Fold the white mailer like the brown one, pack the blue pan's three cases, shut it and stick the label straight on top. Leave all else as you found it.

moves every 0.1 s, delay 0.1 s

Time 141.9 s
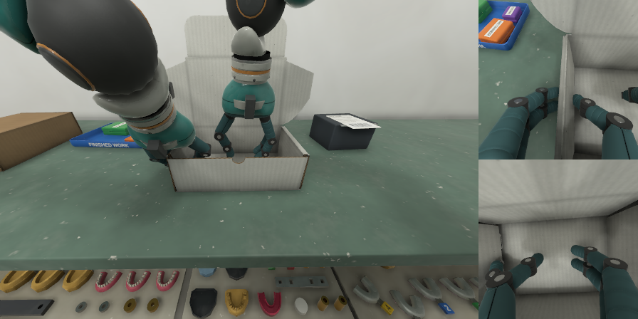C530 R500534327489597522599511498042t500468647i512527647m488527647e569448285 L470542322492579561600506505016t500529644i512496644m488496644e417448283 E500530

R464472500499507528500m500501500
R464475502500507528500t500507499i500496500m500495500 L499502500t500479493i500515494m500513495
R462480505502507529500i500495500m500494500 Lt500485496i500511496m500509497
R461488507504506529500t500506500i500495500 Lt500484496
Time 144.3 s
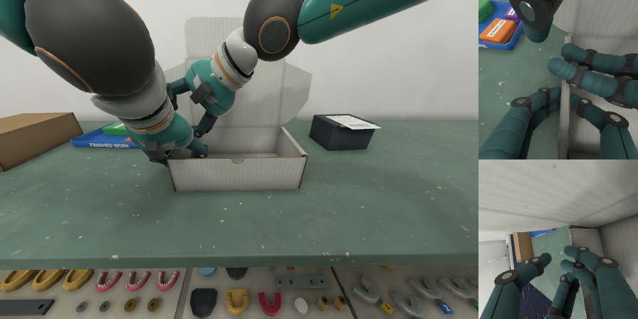C530 R469523331428560535560579488016t500481646i512517647m488511645e577465286 L469543322492579561600506506008t500524644i512499645m488499645e416449283 E500530

Ri500507502m500532505
Rm500533504
Rm500533504
R504513501m500534503 Li500515492
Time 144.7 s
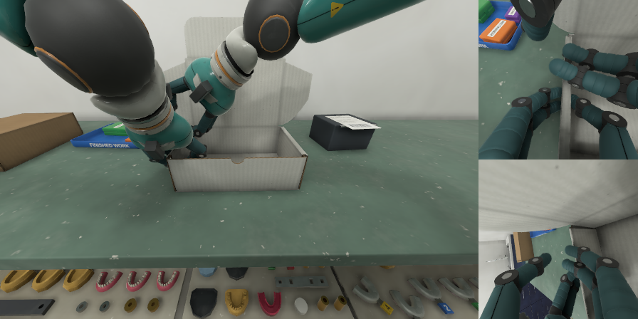C530 R469523331428560535560579488018t500481646i512519647m488514646e577464286 L469543322492579561600506506004t500521643i512500645m488500644e416449283 E500530

R505513501m500534503
Rm500534503
Ri500504501m500535503
Rm500535503
Rm500536503 Lt500487494i500512493m500510495
R505516501i500503501 Lt500491496i500509495m500507497
R505518501i500502500m500537503 Lt500494497i500507496m500505498
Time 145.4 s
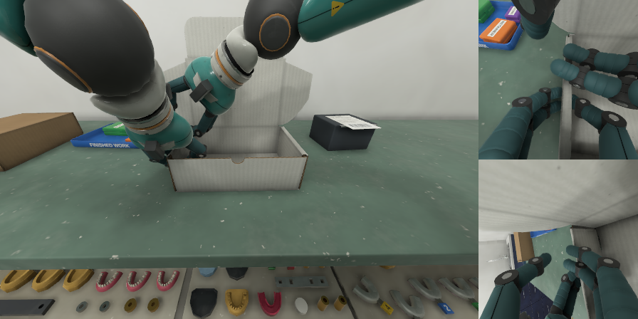C530 R469523331428560535560579488020t500481646i512520647m488515646e578464286 L469543322492579561600506506004t500521643i512500644m488500644e416449283 E500530

R505520501 Lt500496498i500506497m500504498
R504521501i500502500m500538502 Lt500498499i500507497m500504499
R503522500 Lt500499500m500504499
R503523500i500502501m500540503 Li500507497m500503499
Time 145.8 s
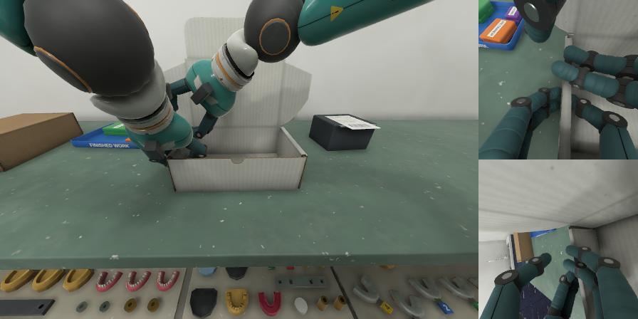C530 R469524331428560535560579488018t500481646i512519647m488514645e577465286 L469543322492579561600506506006t500521643i512498645m488498645e416449283 E500530

R503522500m500542503
Rm500543504 Lt500499500i500507497
R502521501m500545504 Lt500500499
Rm500546504
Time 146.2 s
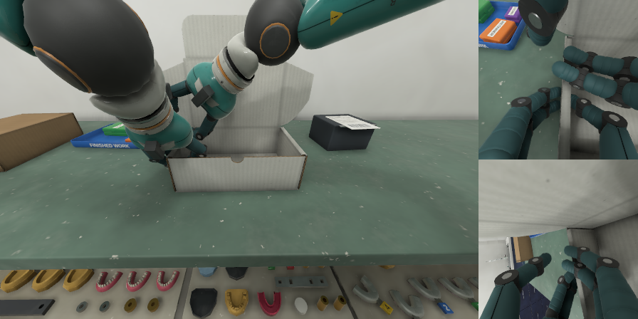C530 R469524331428560535560579488017t500481646i512517646m488512644e577466286 L469543322492579561600506506007t500522644i512498645m488498646e416449283 E500530

Rm500547504
Rm500548504 Lt500500501i500506497
Rm500549503 Lt500500501i500504498m500504498
Ri500505502
Ri500505501m500549502 Lt500499500i500505498
R502516500 Lt500492497i500510495m500509495
R502508500 Lt500487495i500514493m500513493
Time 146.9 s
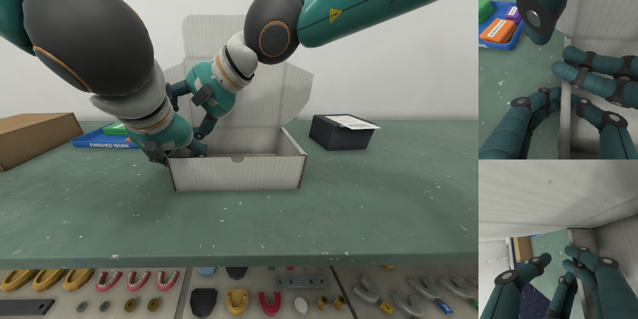C530 R469524331428560535560579488018t500481646i512518647m488513645e577465286 L469543322492579561600506506007t500522644i512498646m488498646e416449283 E500530

R503501501
R504496500i500499500 Lt500486495i500516493m500515493
R505492500i500497500m500538500e502490498
R504490500m500529500e501486498 Li500514493m500513494
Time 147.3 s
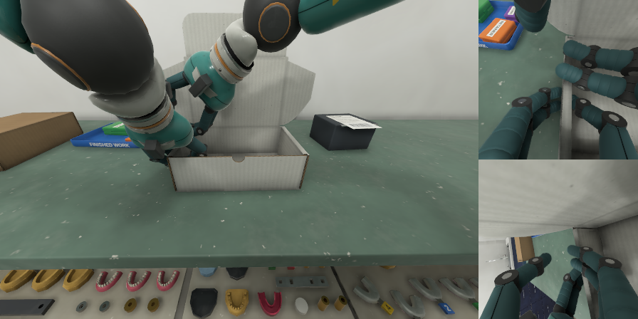C530 R469520331429561535561579488029t500481646i512521647m488533649e578461286 L470542322492579561600505505004t500521643i512500645m488500645e417449283 E500530

R515492498499498495500m500519500e505477496 Lt500489497i500509496m500508497
R528498495497496489500i500498500m500507500
R536499492496494485500i500499499m500487500 L500496503500500500500t500488496i500510495m500509496
R538499490496493484500m500470499 L501490505500501500500t500489497i500509496m500508496
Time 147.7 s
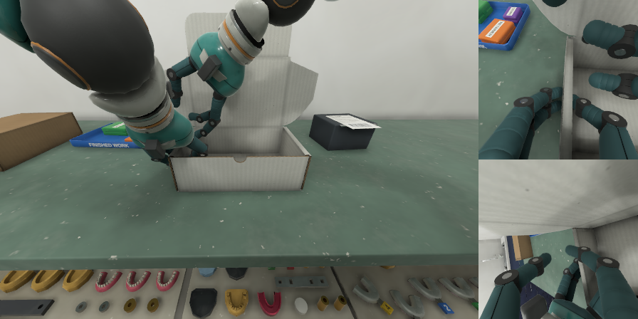C530 R477517329434568531569572489038t500481646i512518647m488553650e582451283 L470542322492579561600506505005t500522644i512500646m488500646e416448282 E500530

R537500490496493484500m500468497 L503491510500503500500i500509495
R537500490495494485500t500497500i500503500m500486498 L505496515500504500500t500488496i500510495m500510495
R543498491496494484500m500491497 L504501513t500485494i500511494m500512494
R552494491499495483500i500503500 L502502506t500483493i500512493m500513493
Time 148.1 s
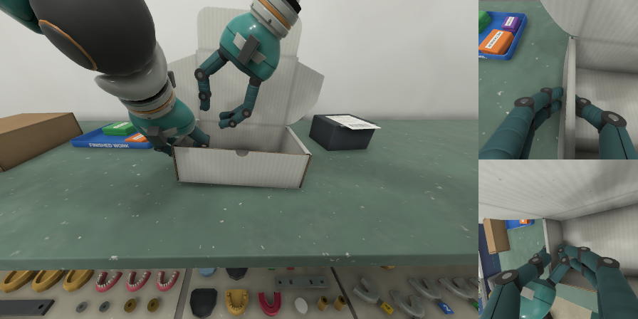C530 R494516325449583521584553492025t500480646i512519647m488524648e589446279 L471538327495578562600506501004t500522644i512501646m488500646e416446282 E500530

R556491491500495483500m500497499
R557491492499495483500e521481483 Lt500482493i500514493m500515493
R554492493499496484500e518483483
R550493493500496485500e517486484
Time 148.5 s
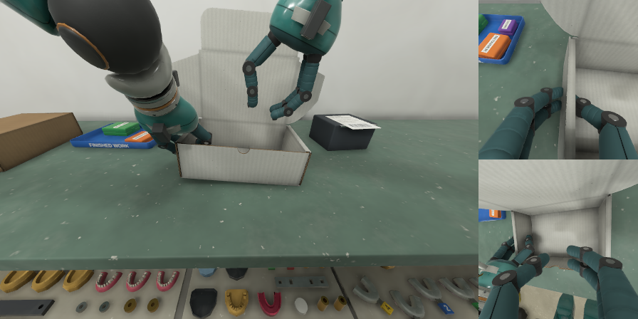C530 R518512321470594518595531499026t500478646i512521646m488521647e599438272 L472539328495578562600506501004t500522644i512501646m488500646e416446282 E500530

R537495495500497489500
R520500498499499493500
R507499500 Li500513493
Lt500487495i500509495m500510494
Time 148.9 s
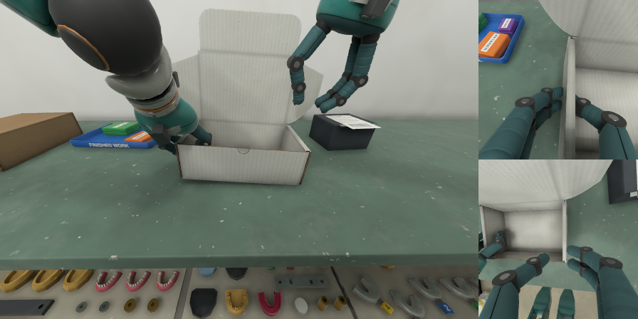C530 R532510319482597517598518502026t500478646i512521646m488521647e602435268 L471539328495578562600506501004t500522644i512501646m488501646e416446282 E500530

Lt500485494i500511494m500512493
Lt500482493i500512493m500513492
Li500513493m500514493
R500501500 Li500512493m500513493
Lt500486495i500510495m500511495
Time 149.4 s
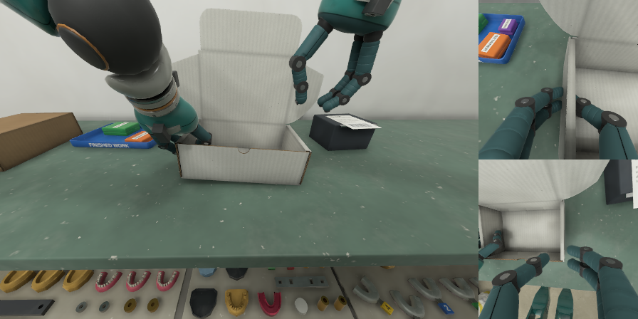C530 R532510319483597517598517502026t500478646i512521646m488521647e602435268 L471539328495579562600506501004t500522644i512501646m488501646e416446282 E500530

Lt500487496i500509496m500510496
hold
Lm500510495
Li500509495
R500501499 L500501499
Lt500486495
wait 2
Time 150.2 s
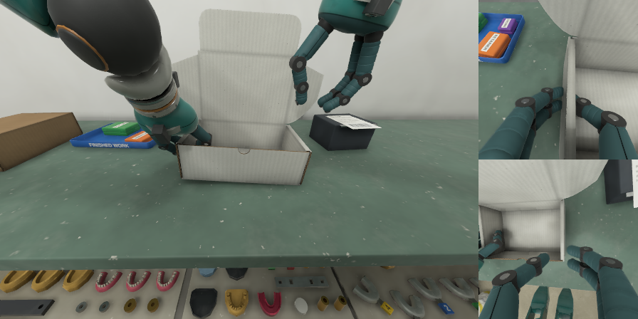C530 R532510319483597517598517502026t500478646i512521646m488521647e602435268 L471539328495579562600506501004t500523645i512501646m488501646e416447282 E500530

hold
B500503497
B501508493
B501514489
B501519485
R499500500 B502523481
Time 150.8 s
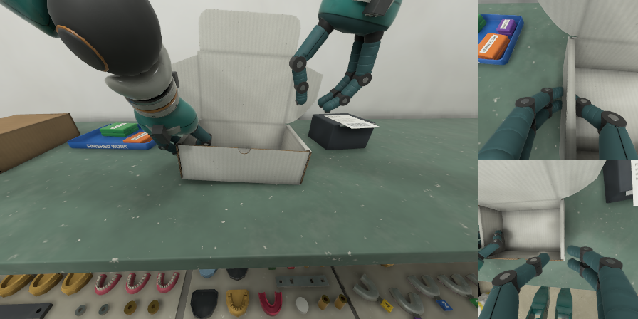C530 R532510319482597517598518502026t500478646i512521646m488521647e601435267 L471539328495579562600506501004t500523645i512501646m488501646e415447283 E500530

B503527477
B503530475
B503533473
B503535471
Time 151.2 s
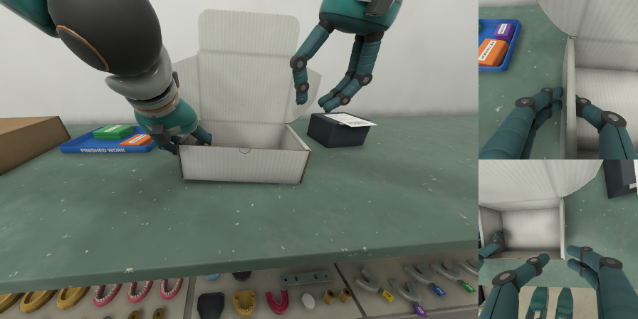C530 R532510319482597517598517502026t500478646i512521646m488521647e601435267 L471539328495579562600506501004t500523645i512501646m488501646e415447283 E500530

B503536469
L500500500500501500500 B504537468
B504537469
B504536470
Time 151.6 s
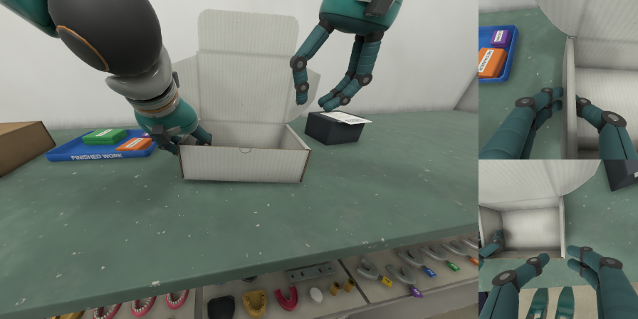C530 R532510319482597517598517502026t500478646i512521646m488521647e601435267 L471539328495579562600506501004t500523645i512501646m488501646e415447283 E500530

B503534471
B503532472
B503530475
B502527478
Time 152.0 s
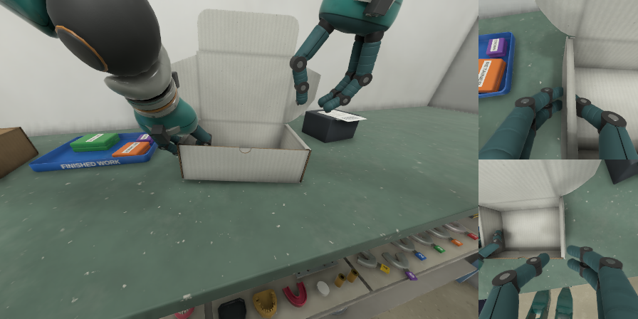C530 R532510319482597517598517502026t500478646i512521646m488521647e602435267 L471539328495579562600506501004t500523645i512501646m488501646e415447283 E500530

B502522481
B501518485
B501513489
B501508493
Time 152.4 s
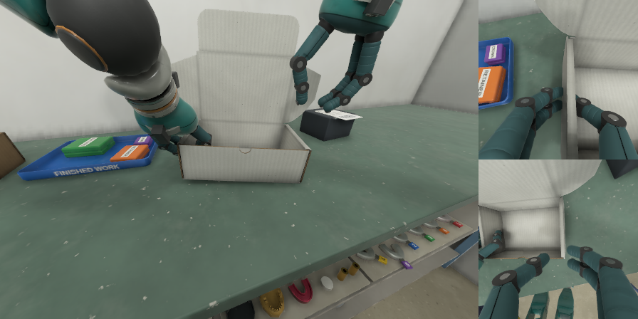C530 R532510319483597517598517502026t500478646i512521646m488521647e602435268 L472539328495579562600506501004t500523645i512501646m488501646e416447282 E500530

hold
hold
hold
hold
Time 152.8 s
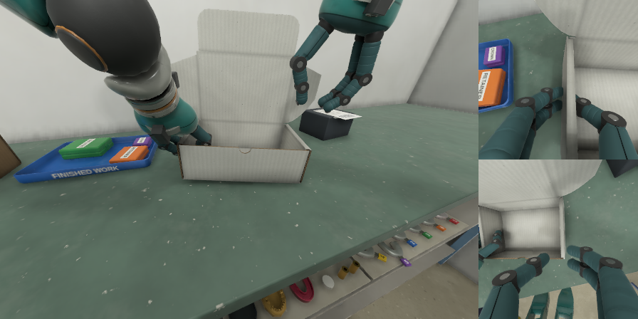C530 R532510319483597517598517502026t500478646i512521646m488521647e603435268 L471539328495579562600506501004t500523645i512501646m488501646e416447282 E500530

hold
hold
hold
hold
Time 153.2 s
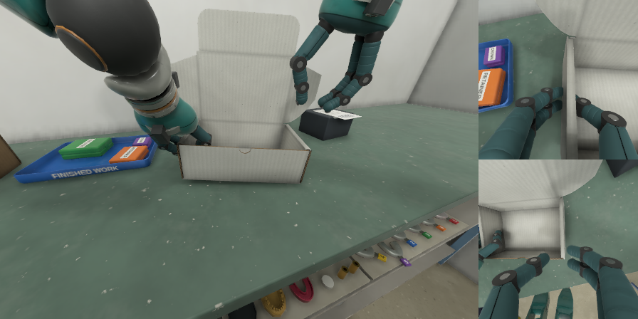C530 R532510319483597517598517502026t500478646i512521646m488521647e603435268 L471539328495579562600506501004t500523645i512501646m488501646e416447282 E500530

L500503500
L499507500
L499510500
L499509500500499500500t500489497i500507497m500507497
Lt500497499i500503499m500502499
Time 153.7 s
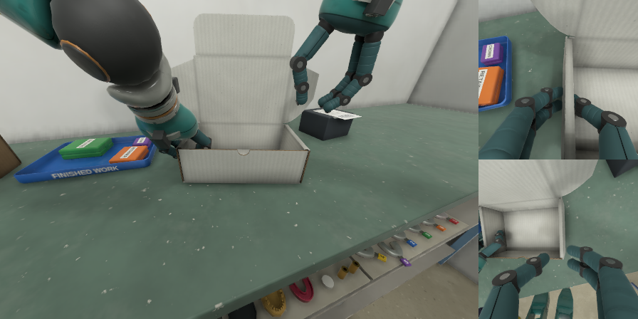C530 R532510319483597517598517502026t500478646i512521646m488521647e603435268 L471542328495579562600506501004t500522645i512501646m488501646e416449283 E500530

Lt500501500i500499500m500499500
L499503500t500502500i500498500m500498500
Lt500503500i500497500m500497500
Lt500504500i500496500m500496500
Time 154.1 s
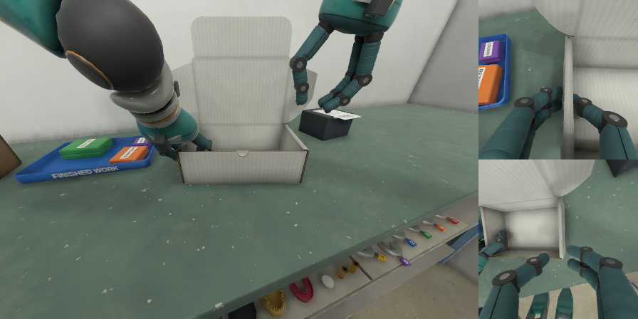C530 R532510319483597517598517502026t500478646i512521646m488521647e603435268 L471543328495579562600506501008t500525645i512499647m488500646e416450283 E500530

L500499500t500514500i500480500m500480500
Lt500516500m500474500
Lt500510500i500482500m500478500
Lt500501500i500486500m500487500
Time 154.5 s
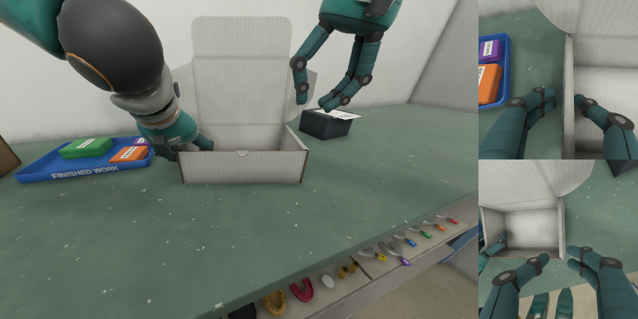C530 R532510319483597517598517502026t500478646i512521646m488521647e603435268 L471543328495579562600506501038t500538645i512483647m488481647e416450283 E500530

Lt500495500
Lt500493500
L500496499t500493500m500499500
L500478495496499500500t500494500
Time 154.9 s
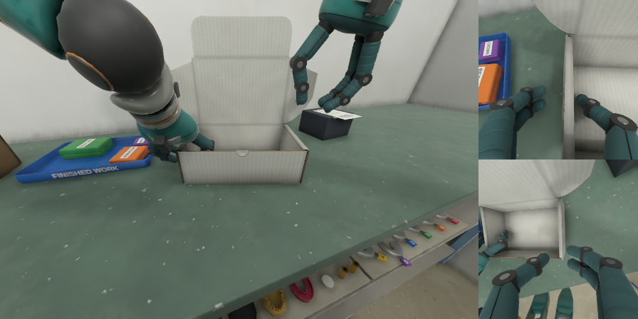C530 R532510319483597517598517502026t500478646i512521646m488521647e603435268 L471543328495579561600506501044t500534645i512473647m488473647e416449283 E500530

L500458490491499500500
L499450491484499501500e494455483
L499454493480500501500e497462484
L501470496485500500500e498478490
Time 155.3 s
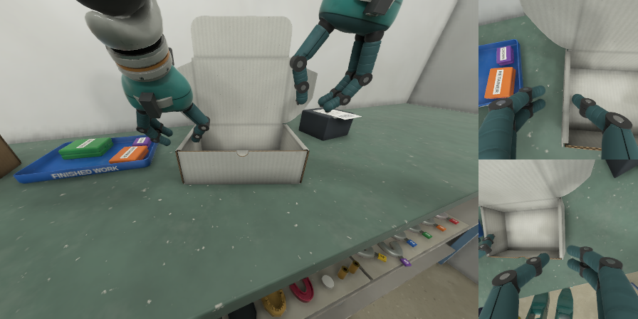C530 R532510319483597517598517502026t500478646i512521646m488521647e603435268 L471526324493588548600507502040t500530645i512472647m488473647e414433277 E500530

L502486498492500499500
L500496499496500500500
hold
L500499500
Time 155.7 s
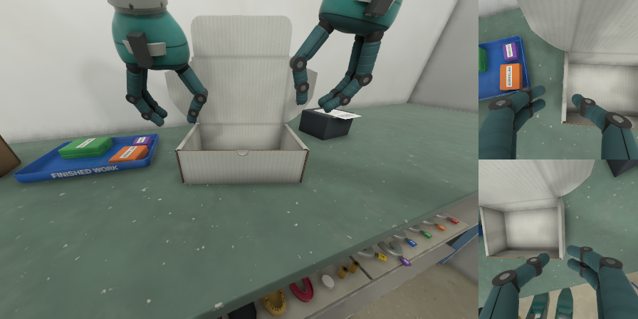C530 R532510319483597517598517502026t500478646i512521646m488521647e603435268 L471519323494593537600506501040t500529645i512472647m488473647e413431275 E500530

hold
hold
R517497503499499502500t500501500 L474498504498500500500t500504500i500495500m500495500
R534493506499499503500i500499500m500498500 L447495507495500499500t500513500i500487500m500486500
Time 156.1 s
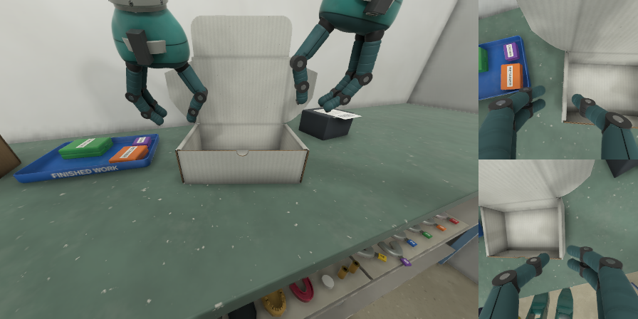C530 R535509319481597516598518503026t500478646i512521646m488521647e604435267 L467519324494593536600507501041t500530645i512472647m488472647e410431274 E500530

R541491507499499504500 L435494507494500499500t500520500i500479500m500479500
R540490506499499504500m500499500 L436494507494500499500t500519500i500481500m500481500e461502473
R541491507498499504500 L438494508494500500500
R538492507498498503500 L439493508494500500500
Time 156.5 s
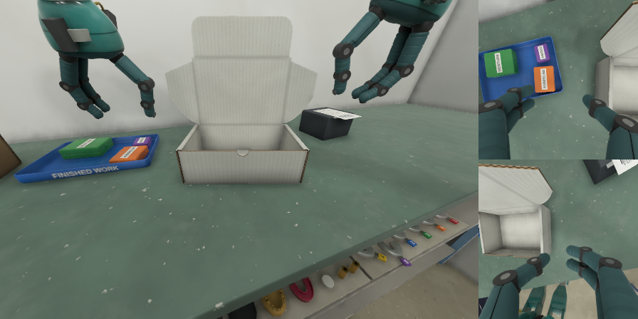C530 R552505322475596515597524504024t500479646i512520646m488520647e615438258 L440516327495596528600505500081t500550645i512451647m488452647e392433263 E500530

R524497504 L441495507493500500500
R508498501 L448494507495500500500
L465496505497500500500m500499500
L483498502
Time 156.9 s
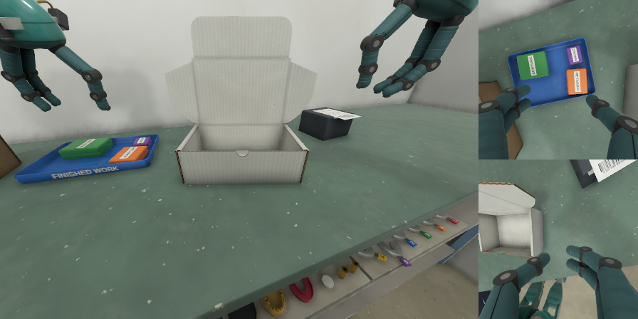C530 R558504323474596513597525505024t500479646i512520646m488520647e618439256 L419514330496598521600504500085t500552645i512450647m488450647e384436256 E500530

L495500501499500500500
L499500500
L500500500
hold
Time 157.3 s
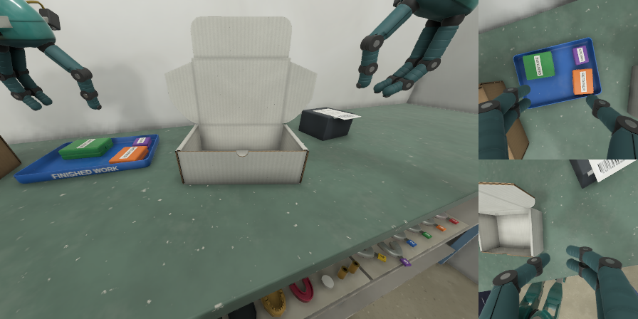C530 R558504323474596513597525505024t500479646i512520646m488520647e618439256 L417514330496598520600504500085t500552645i512450647m488449647e383436256 E500530

hold
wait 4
R500500501 L500499500
hold
R500500500
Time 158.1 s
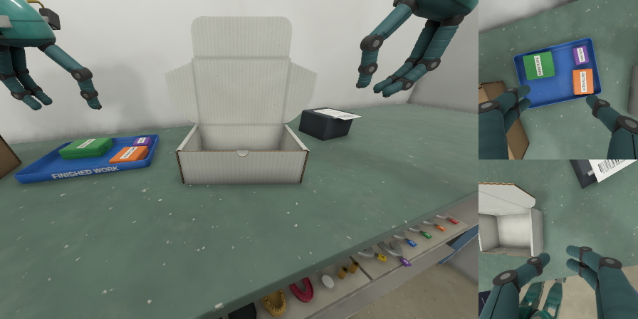C530 R558504323474596513597525505024t500479646i512520646m488520647e618439256 L417514330496598520600504500085t500552645i512450647m488449647e383436256 E500530

hold
hold
L484503514500494499500t500508500i500492500m500492500
L469505528501488498500e506506511
L464507533501486497500
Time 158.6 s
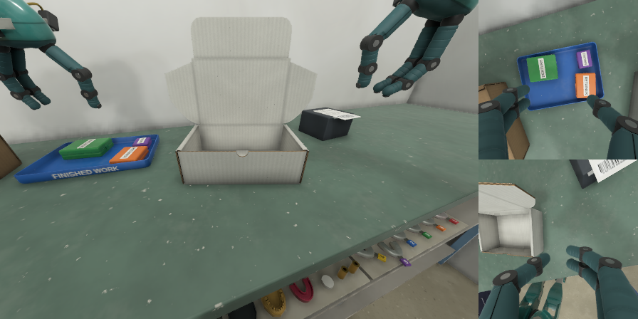C530 R558504323474596513597525505024t500479646i512520646m488520647e618439256 L411515336496598520600503508096t500557645i512444647m488444647e385437258 E500530

L469505530501488497500
L480503519500492499500
L491501509500496500500
L497500503
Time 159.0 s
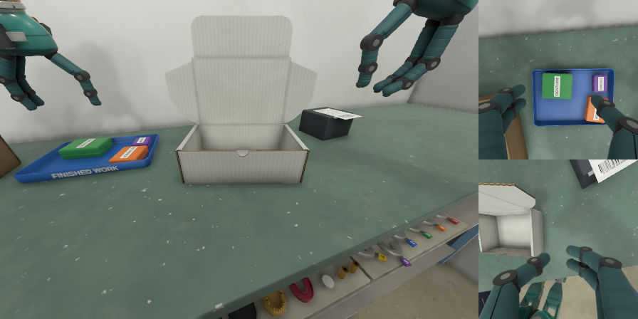C530 R558504323474596513597525505024t500479646i512520646m488520647e618439256 L402516345496598520598500521101t500560645i512442647m488442647e387441262 E500530

L499500501
hold
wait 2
L500517500501499500500
L501535501
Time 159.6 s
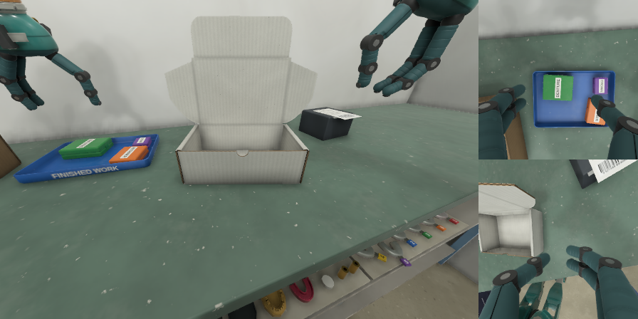C530 R558504323474596513597525505024t500479646i512520646m488520647e618439256 L401517345495598520598500521101t500560645i512442647m488442647e387442263 E500530

L501543501500499500500
L501540502500499500500
L501534501500499500500
L500528500
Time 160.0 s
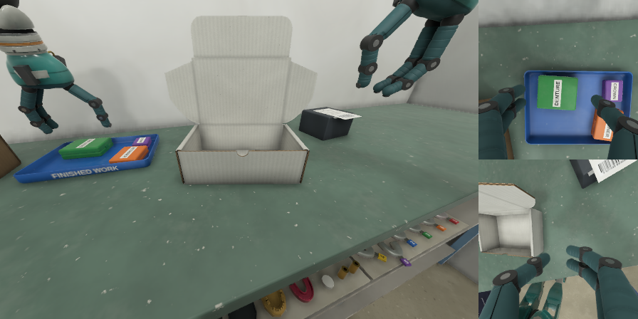C530 R558504323474596513597525505024t500479646i512520646m488520647e618439256 L402534345495598520597500523101t500560645i512442647m488442647e388450266 E500530

L500521500
L500516500
L500508500e503501502
hold
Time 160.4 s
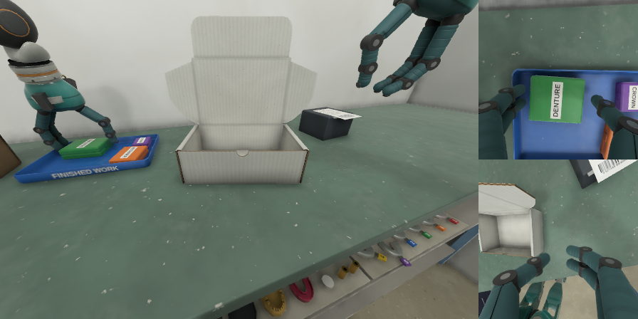C530 R558504323474596513597525505024t500479646i512520646m488520647e618439256 L402543345495598520597500524101t500560645i512442647m488442647e389453268 E500530

hold
Lt500493500i500504500m500504500
Lt500486500i500511500m500511500
Li500511500m500512500
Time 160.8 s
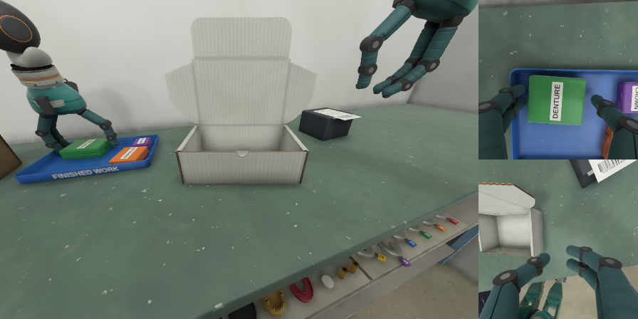C530 R558504323474596513597525505024t500479646i512520646m488520647e618439256 L402543345495598520597500523096t500557645i512444647m488443647e389453268 E500530

Li500511500m500512500
Lt500506500i500499500m500499500
Lt500498501i500505500m500505500
Lt500487500i500510500m500511500
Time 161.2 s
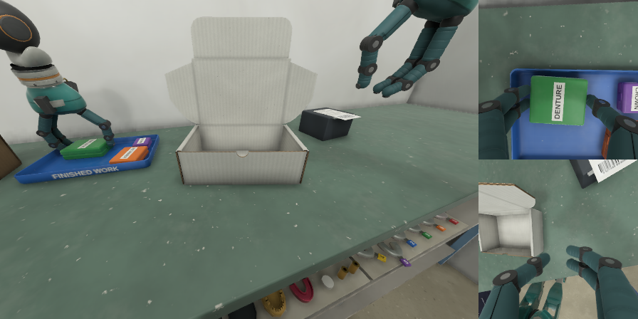C530 R558504323474596513597525505024t500479646i512520646m488520647e618439256 L402543345495598520597500523084t500552645i512451647m488451647e389453268 E500530

Lt500476498i500520498m500521498
hold
L499500500t500476498i500521498m500521498
Li500520498
hold
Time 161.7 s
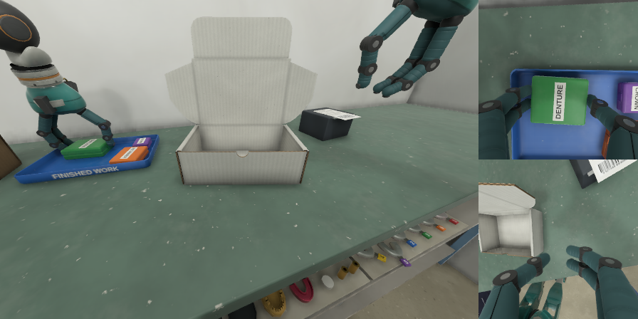C530 R558504323474596513597525505024t500479646i512520646m488520647e618439256 L402543345495598520597500523079t500550646i512454646m488454646e389453268 E500530

Lm500519498
hold
L499500500
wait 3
L500474499
